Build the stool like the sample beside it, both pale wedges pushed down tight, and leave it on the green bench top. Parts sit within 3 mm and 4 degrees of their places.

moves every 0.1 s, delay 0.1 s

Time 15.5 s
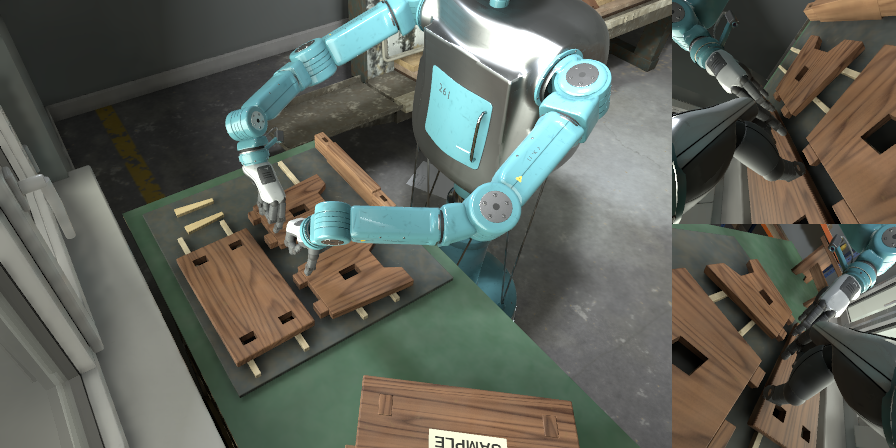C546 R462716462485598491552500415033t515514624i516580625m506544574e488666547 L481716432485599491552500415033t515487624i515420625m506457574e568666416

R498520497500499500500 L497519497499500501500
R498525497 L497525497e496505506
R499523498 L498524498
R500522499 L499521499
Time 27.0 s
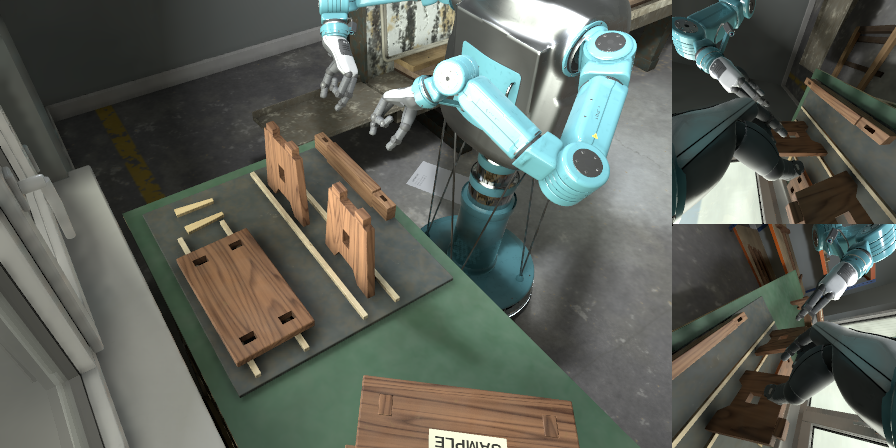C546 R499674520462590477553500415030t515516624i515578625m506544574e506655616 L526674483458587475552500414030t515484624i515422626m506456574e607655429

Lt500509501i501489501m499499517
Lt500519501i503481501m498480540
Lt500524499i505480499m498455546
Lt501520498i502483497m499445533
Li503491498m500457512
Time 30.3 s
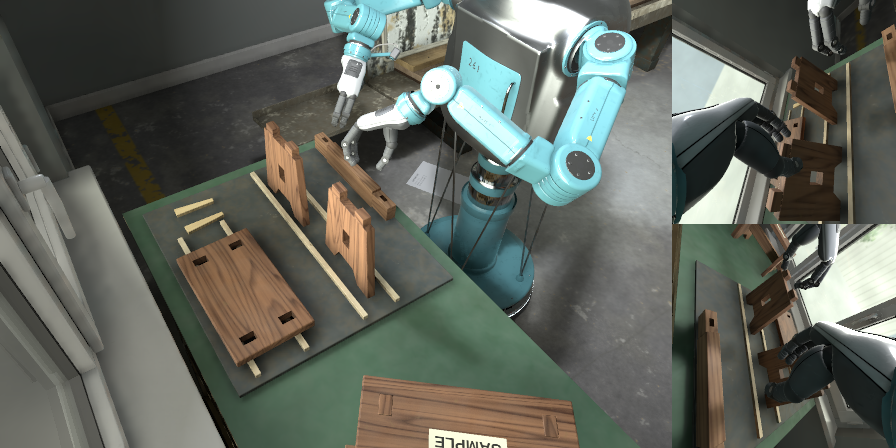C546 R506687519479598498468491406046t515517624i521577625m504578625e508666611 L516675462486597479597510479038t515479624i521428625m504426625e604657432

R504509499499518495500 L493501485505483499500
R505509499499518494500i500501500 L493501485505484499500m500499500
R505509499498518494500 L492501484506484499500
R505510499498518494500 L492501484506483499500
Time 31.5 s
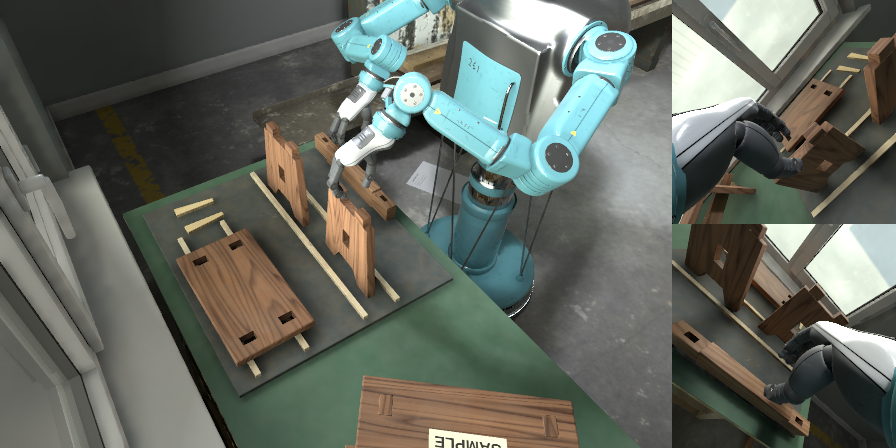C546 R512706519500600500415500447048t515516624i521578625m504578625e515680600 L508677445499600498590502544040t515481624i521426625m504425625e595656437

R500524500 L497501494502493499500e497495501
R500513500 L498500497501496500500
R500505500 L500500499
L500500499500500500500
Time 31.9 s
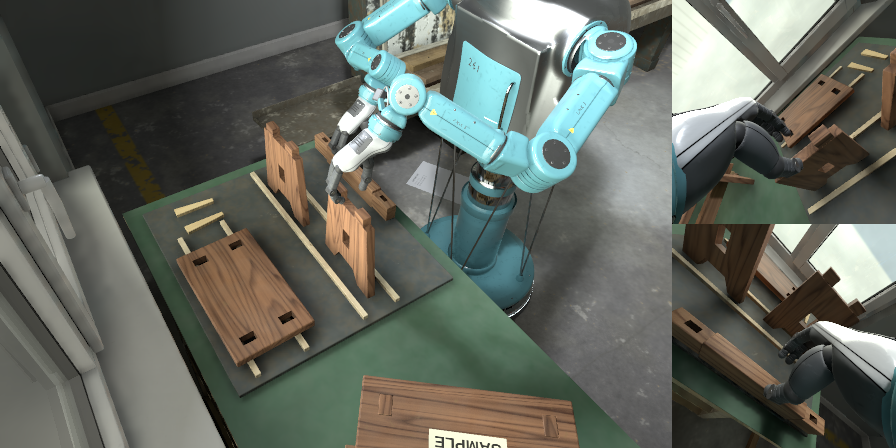C546 R512713519500600500415500448048t515516624i521578625m504578625e516682601 L507677444500600500587500550040t515481624i521426625m504425625e595655437

hold
L500500501
R500501500 L500502501
R500508500 L501511500
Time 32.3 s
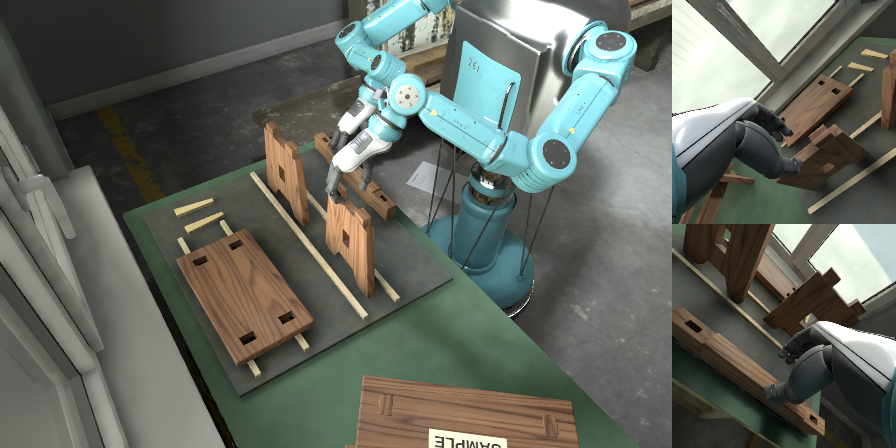C546 R512713519500600500415500448048t515516624i521578625m504578625e516682601 L507677444500600500587500550040t515481624i521426625m504425625e595655437

R500516500 L501522500
R500520501 L500529500
R500520501 L500530500
R500518500 L500528500
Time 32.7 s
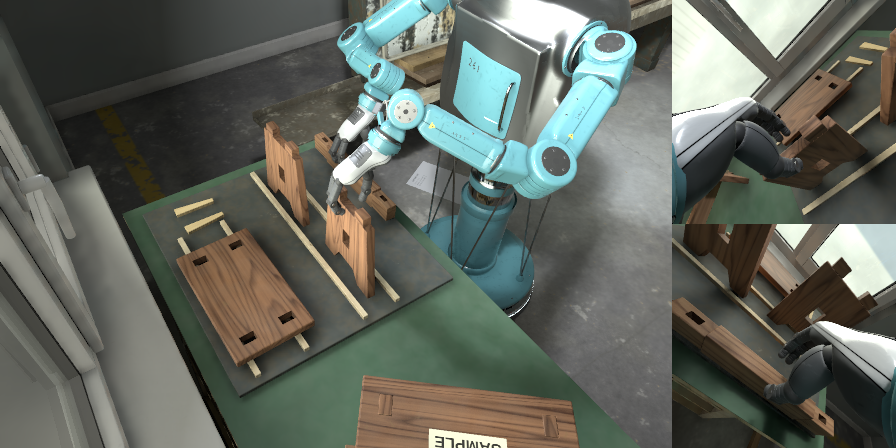C546 R512720519500600500415500448048t515516624i521578625m504578625e519685603 L508688444500600500587500550040t515481624i521426625m504425625e597661437

R500516500 L500525500
R500514500 L500521500
R500512500 L500518500
R500510500 L500515500
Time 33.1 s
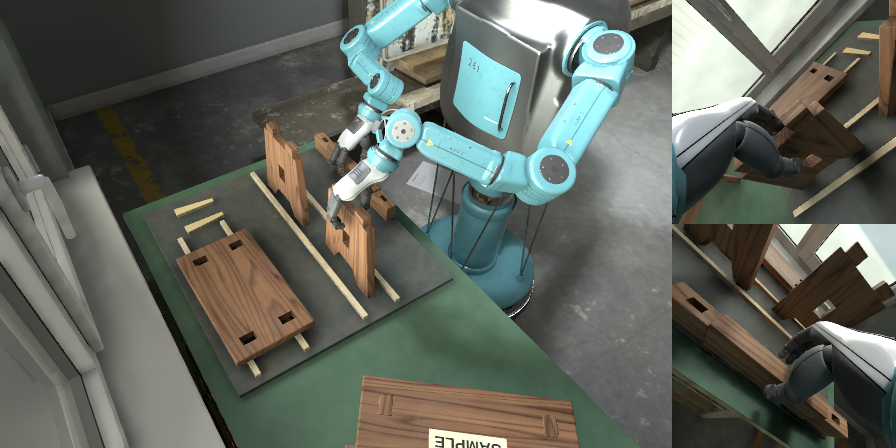C546 R512727519500600500415500448048t515516624i521578625m504578625e520687604 L508697444500600500587500550040t515481624i521426625m504425625e598665438

R500508499 L500512500
R500505500
L500502500
L500500500
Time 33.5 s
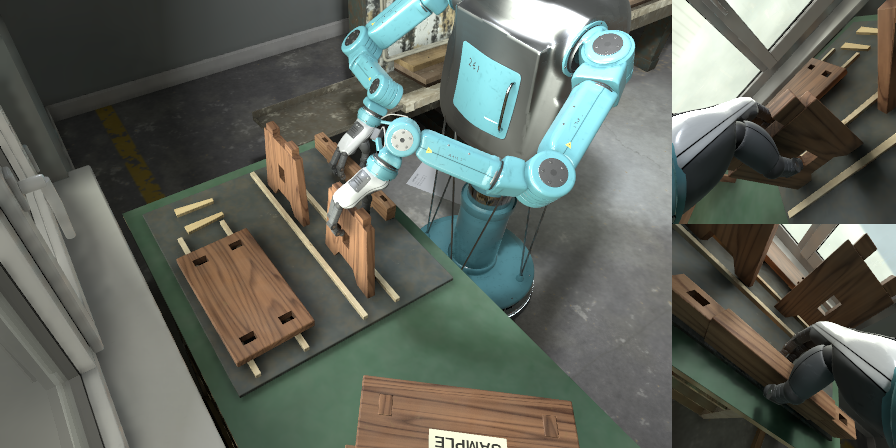C546 R512729519500600500415500447048t515516624i521578625m504578625e521687605 L508701444500600500587500550040t515481624i521426625m504425625e599667439

hold
Rt500503500i500497500m500498500 Lt500497500i500503500m500502500
Rt500505500i500495500m500496500 Lt500495500i500505500m500505500
Rm500496500 Li500505500
Rt500504500i500495500m500496500 Lt500496500i500505500m500505500
Rt500504500i500495500m500496500 Lt500497500i500505500m500505500
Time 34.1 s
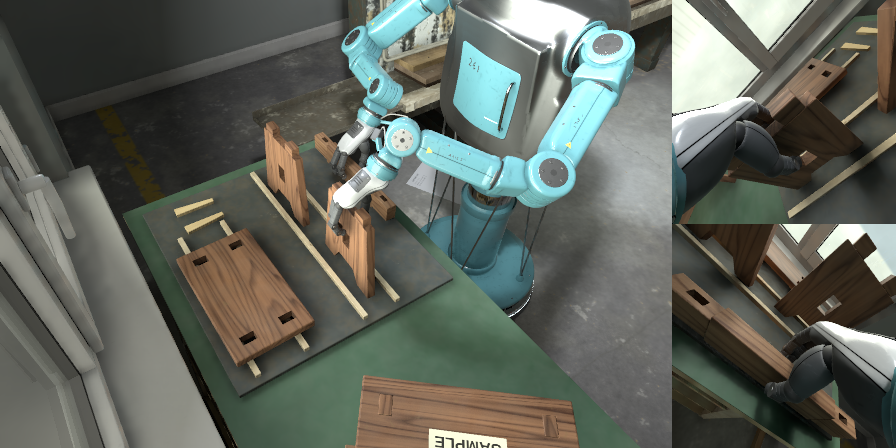C546 R512729519500600500415500448039t515520624i521574625m504574625e521687605 L508701444500600500587500550031t515476624i521431625m504430625e599667439

Ri500495500m500496500 Lt500497500i500505500
Rt500504500i500495500m500496500 Lt500496500i500505500m500505500
Rt500504500i500495500m500496500 Lt500496500i500506500m500505500
Rt500504500i500495500m500496500 Lt500496500i500506500
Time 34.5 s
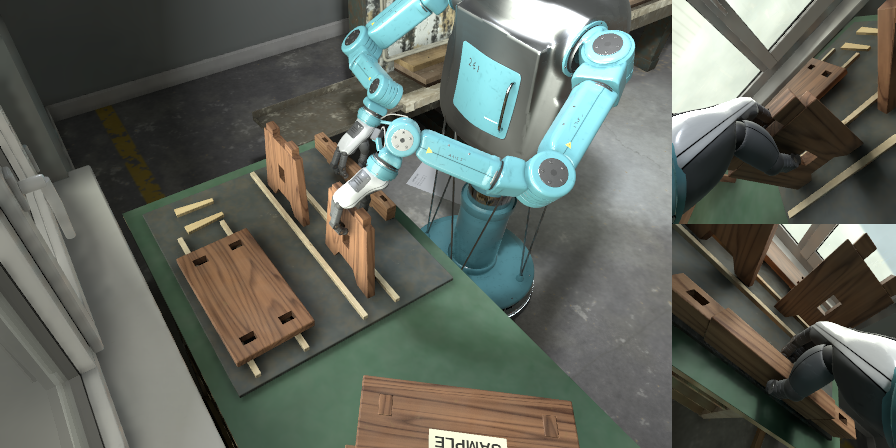C546 R512729519500600500415500448030t515524624i521568625m504570625e521687605 L508701444500600500587500550022t515473624i521437626m504435625e599667439

Rt500504500i500495500m500496500 Lt500496500i500506500m500505500
Rt500499500i499500500m500496500 Lt500501500i500501499m500505500
Ri500501500m500496501 Li500500499m500505500
Rt500502499i500497499m500501500 Lt501488497i500509497m500502499
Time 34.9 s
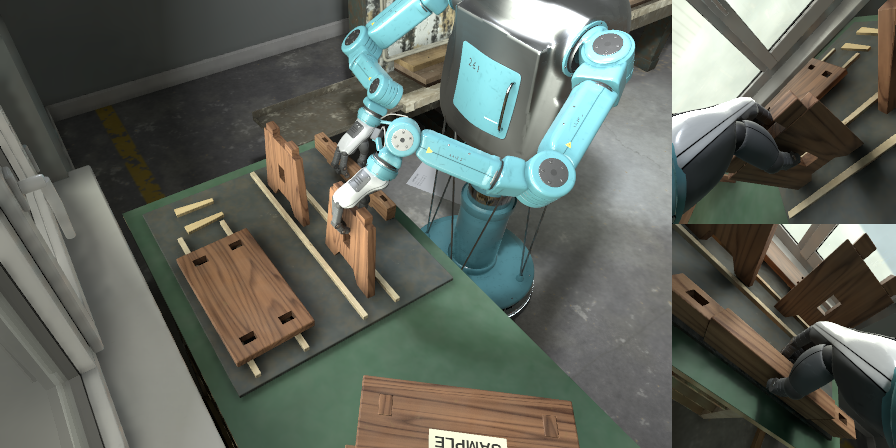C546 R512729519500600500415500448026t515524625i521566626m504565625e521687605 L508700444500600500587500550018t515473625i521440626m504440626e599667439

Rt501514497i500490498m500498499 Lt502476493i499516495m500504497
Rt502525493i499484495m500495497 Lt503468488i499520492m500507495
Rt503530490i499481493m500491496 Lt503470489
Li498521491m501508496
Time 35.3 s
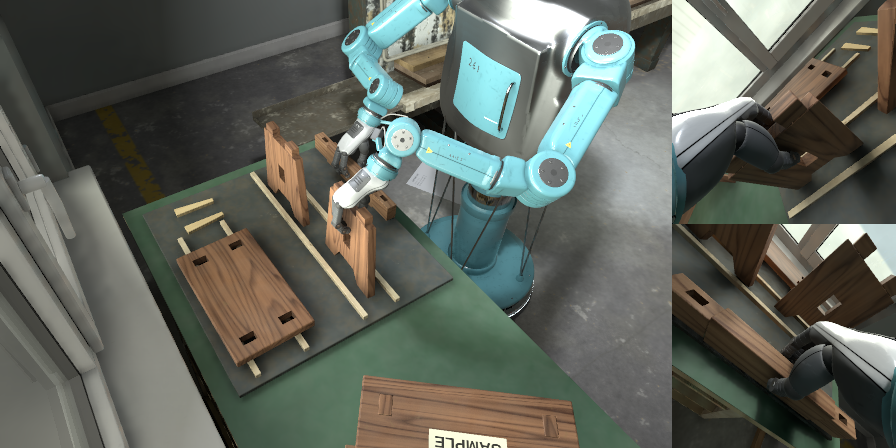C546 R512729519500600500415500448022t515527624i521564625m504565625e521687605 L508701444500600500587500550014t516470624i522441626m504441625e599667439

Ri499481493
hold
hold
hold
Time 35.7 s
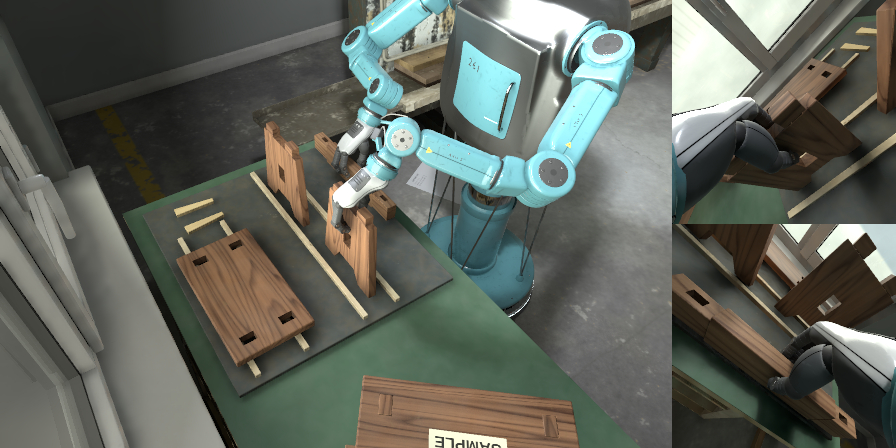C546 R512729519500600500415500448022t515527624i520564625m504565625e521687605 L508700444500600500587500550014t514470624i516442625m505441624e599667439

hold
R500500499 L500500499
hold
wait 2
L500485500
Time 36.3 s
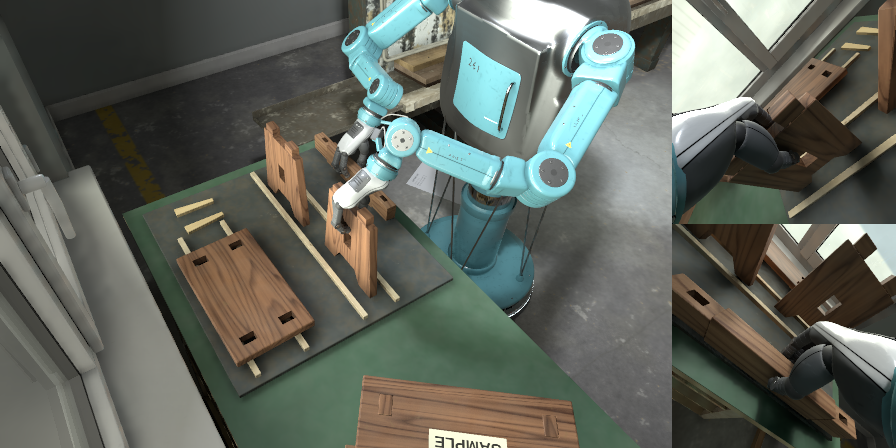C546 R512729519500600500415500447022t515527624i520564625m504565625e521687604 L508700444500600500587500550014t515470624i516441625m505441624e599667439

L501472500500502500500t503471488i504522491m500507497
L503471501500509500500
L505481502500515500500e508489490
L507491502500518500500
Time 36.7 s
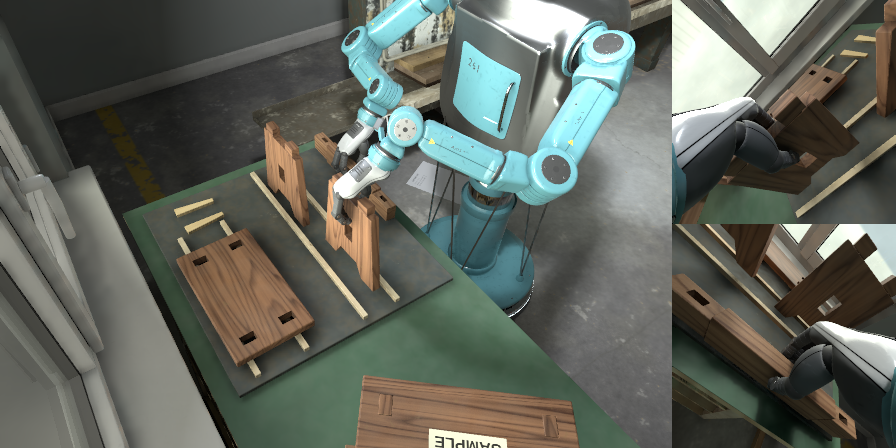C546 R512729519500600500415500447022t515527624i520564625m504565625e521687604 L509692444500600500591500542014t515470624i516441625m504441624e600662436

L507496502500519500500
L507499503500519500500t501472489i504523490m500506498
L506499502500519500500
L507499502500519500500
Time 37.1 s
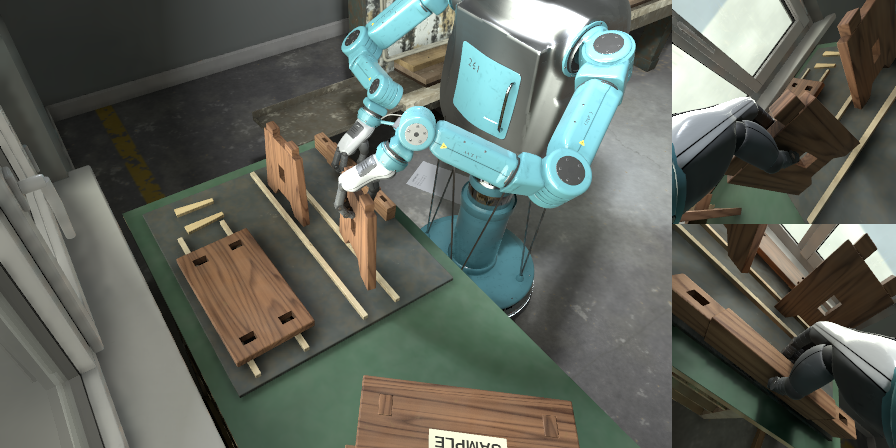C546 R512729519500600500415500447022t515527624i520564625m504565625e521688604 L511691445500600499599500516014t515470624i518441626m504440625e604662433

L507499502501519500500i500522491m500508497
L507499503500519500500
L507499502500518499500i497518492m500509496
L507499502500518499500t507471489i492511495m500511495
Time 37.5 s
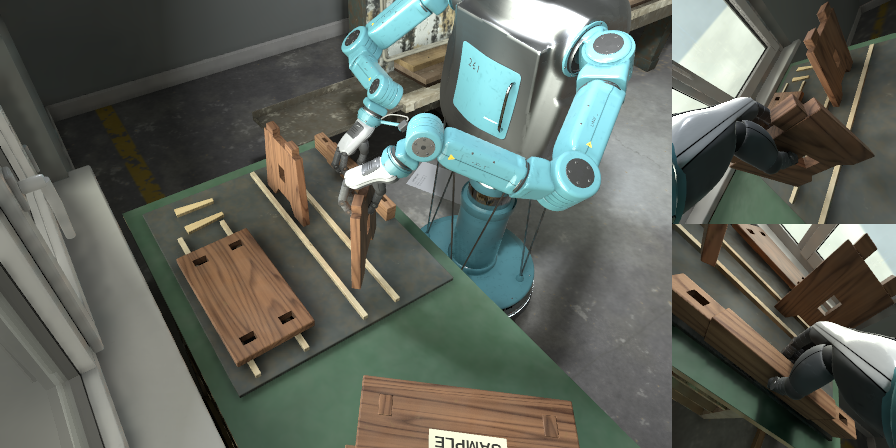C546 R512729519500600500415500448022t515527624i520564625m504565625e521687604 L514691446500600499599500488013t509470624i529447625m504438626e607662432

L507499502500519500500t511470489
L507499503500519500500i495515493
R500497500 L507499503500519500500t511472489i496518492
R500485500e494493497 L507499503500519500500
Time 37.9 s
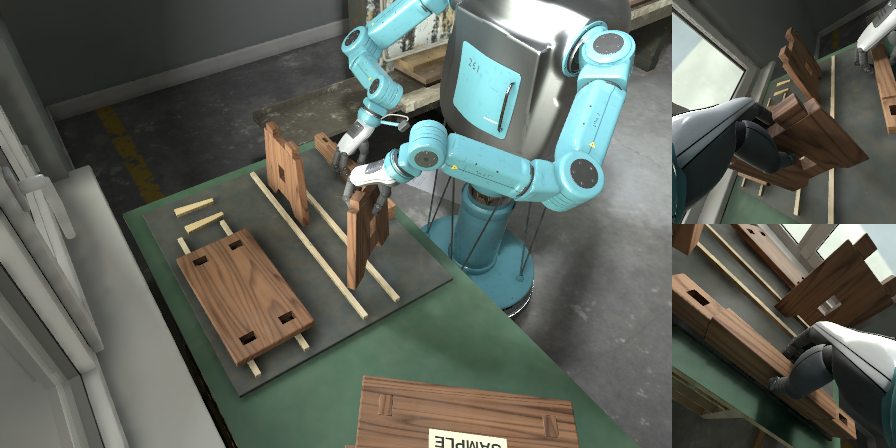C546 R512729519500600500415500448022t515527624i520564625m504565625e521687604 L517691447500600499592499461014t512469624i521441626m503439626e607661431

R499471498499502500500e491489494 L507499503500519499500i499521491m501508497
R495468493496506499500 L507499503500519499500
R491473488493511497500 L507499502500519500500t504471488i501523490m501505497
R488481486491514496500 L507499502500518500500
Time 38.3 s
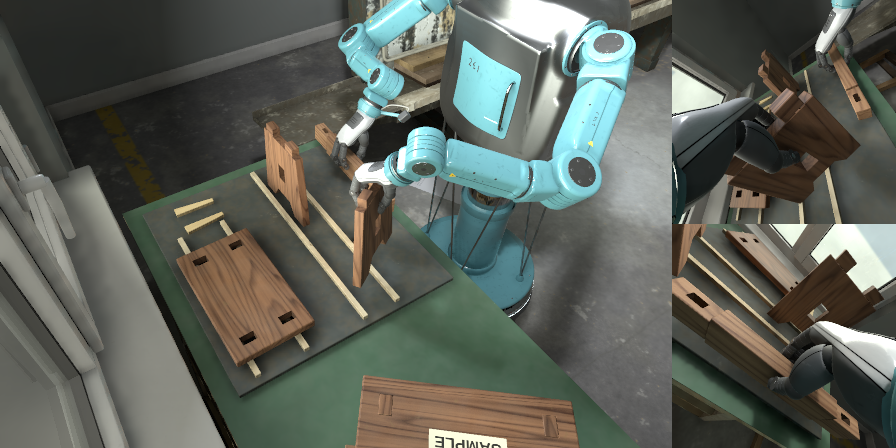C546 R510719517501600496412499453022t515527624i520564625m504565625e519684601 L520691448501600500578499437014t517470624i517441626m504442625e605660432

R488489485491514496500 L506498502500517500500
R489494486492513497500 L506499502499515500500
R492495484493511497500 L506500502499514499500t501471489i504524490m500504499
R496498479495508498500 L505504502500512499500
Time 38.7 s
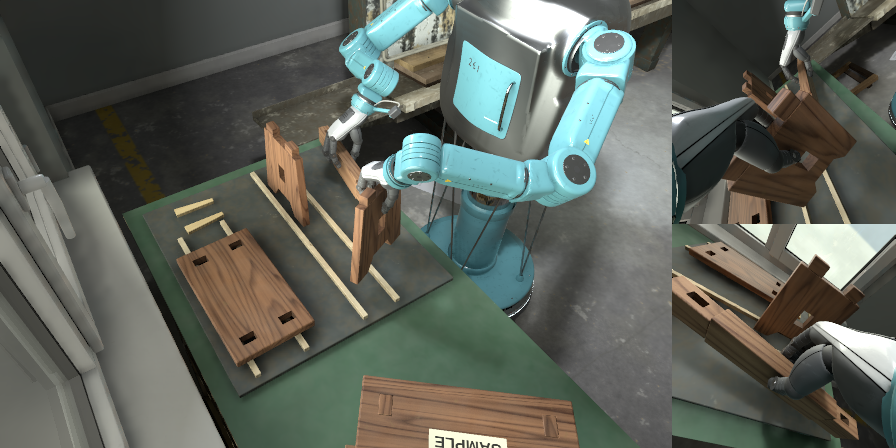C546 R505714510505599484404500471022t515527624i520564625m504565625e520686595 L523691448500600499561499420013t517470624i516441626m504442624e603660433

R500501474496505499500 L504508502500510500500
R503503475 L503514501500507500500
R504503478 L502517500i500522490
R503503483 L501516500
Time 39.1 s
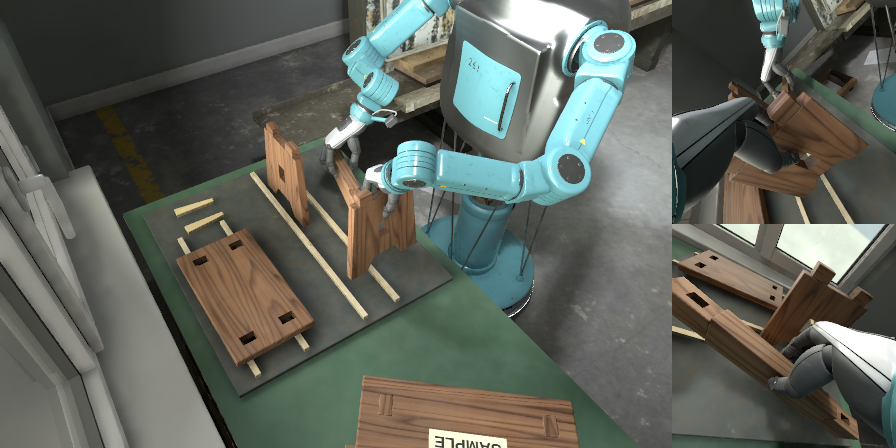C546 R505715500505598479403500477022t515527624i520564625m504565625e522687586 L524696449501600499549499413014t515470625i520441626m503441625e602662434

R503502488 L500512500
R502500494 L500506501i496519492m501508497
hold
hold
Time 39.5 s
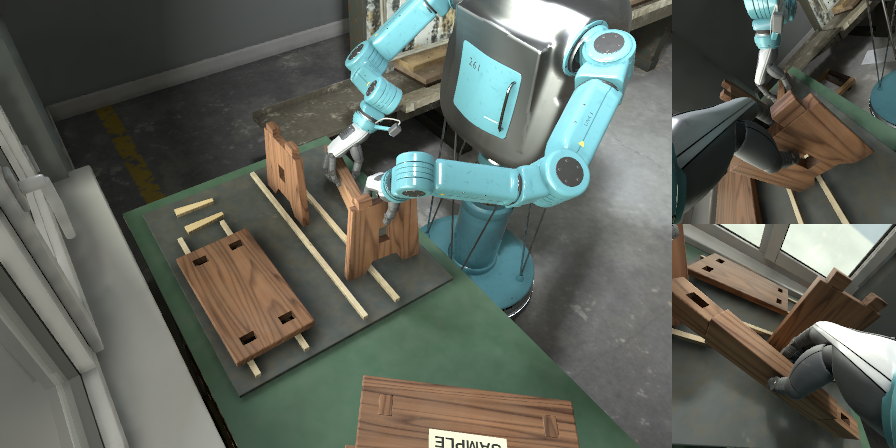C546 R506716495505598479403500477022t515527624i520564625m504565625e523687583 L525700449500600499549499413014t515470624i521442626m504440626e602663435

R500500499 Li500522490
Rt503528490i500480493m500493498
R500500499499500500500 L499502497501499501500
R500500500498500499500 L498501496502497503500
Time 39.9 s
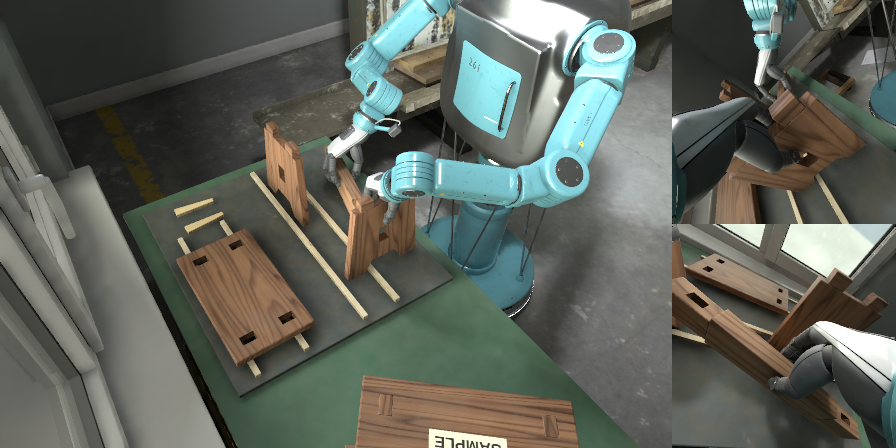C546 R506716495505598479403500477022t515527624i521564626m504565625e523687583 L525700449500600499549499413014t517470625i521442626m504441625e602663435

R500500500498500499500e498499503 L498504496501497503500
Re497499502 L499507498501498502500t500471489i499521491
R499500499499500500500 Le503501498
hold
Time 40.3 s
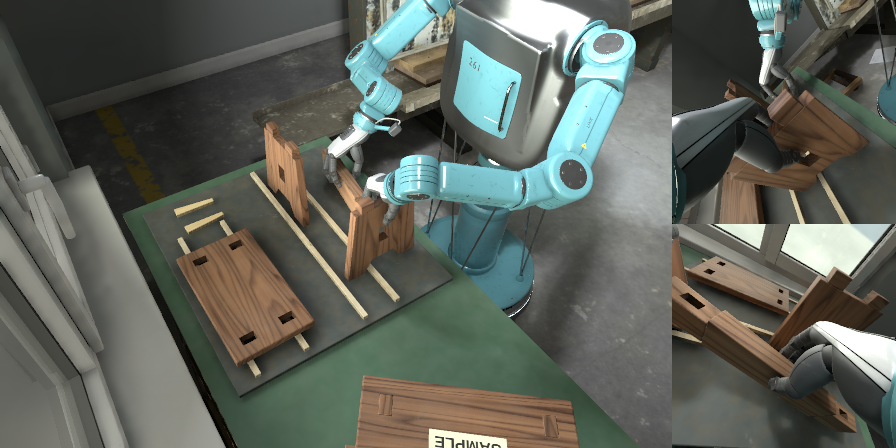C546 R507716495505597476403500477022t514527624i522564626m504565625e523688584 L524700449497600502552503415014t517470625i522442626m504441625e604664434

L498506497
hold
hold
hold
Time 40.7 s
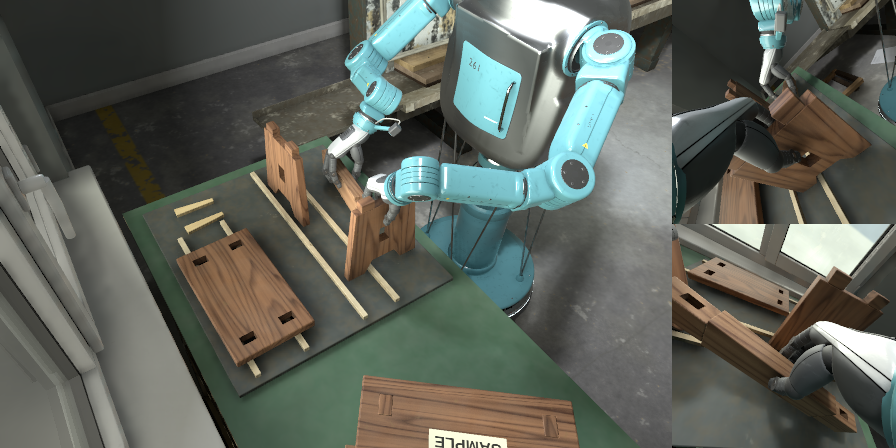C546 R507717495505597476403500477022t514527624i522564626m504565625e523688584 L524700449497600502552503415014t517470625i523442626m504441626e604664434

hold
R498500499
hold
R499500499
Lt498472489
Rt505528490i498480492m501491497
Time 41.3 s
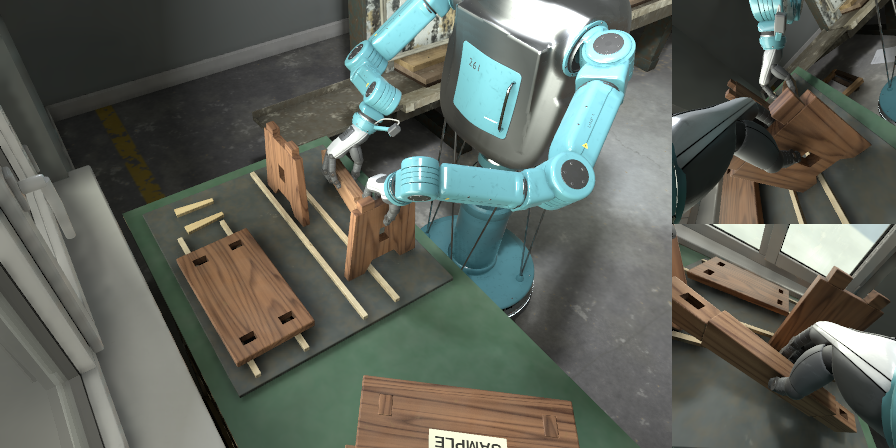C546 R506717495505597476403500477022t514527624i522564626m504565625e523688584 L524700449497600502552503415014t517470625i523442626m504441626e604664434

R499500500500501500500 L498505498500499501500
R500499500501503500500 L496505497500499502500
R500499500501504500500 L496506496500499502500
R500499499501504500500 L497509497500499501500
